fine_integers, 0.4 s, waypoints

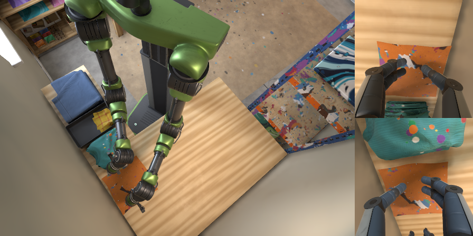R 532 99 109, 1 -2 -100, -91 42 -2, 30, tips 0 -24 145, 12 23 146, -12 23 146. L 612 271 102, 1 -1 -100, 91 -42 1, 30, tips 0 24 146, 12 -23 147, -12 -23 146. Base. Camera 484 355 1399, -29 -9 -95, -52 85 7
53233,9862,10931,16965,-26430,296,3018,0,-2416,14490,1151,2324,14633,-1151,2300,14629,61208,27114,10192,26372,16835,114,2991,0,2395,14553,1151,-2300,14653,-1152,-2311,14645,0,0,0

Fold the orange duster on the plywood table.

53435,10232,7609,16964,-26423,79,3033,0,-2424,14486,1151,2336,14628,-1152,2346,14620,61221,27075,7666,26428,16869,66,2960,0,2406,14551,1152,-2311,14647,-1151,-2322,14640,3,-9,-1
